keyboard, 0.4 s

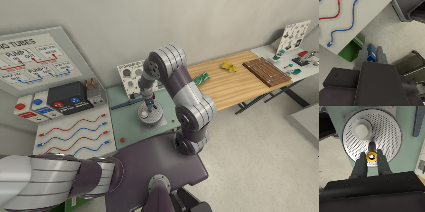R -73 649 384, 0 100 0, -38 1 93, 26. L -546 604 3, 1 100 0, 86 -1 -52, 23. Base. Camera 1691, 0 86 51, 100 0 0

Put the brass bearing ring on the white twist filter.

R> f10 w1 x10
